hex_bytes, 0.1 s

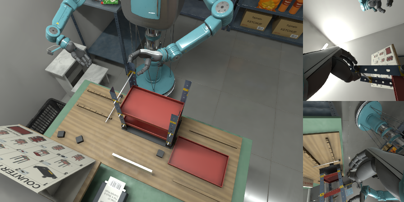R -366 761 683, 60 15 -79, 47 73 50, 16, tips 15 31 124, 24 62 125, 7 62 125. L -77 627 530, -49 12 -87, 74 59 -33, 31, tips 15 -25 124, 24 -69 125, 6 -73 125. Base. Camera 1785, -1 86 51, 100 1 0

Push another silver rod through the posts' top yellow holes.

800800800800800800D3E800800800800800800800800800800800800800800800B108008008008008008007F580D800800800800
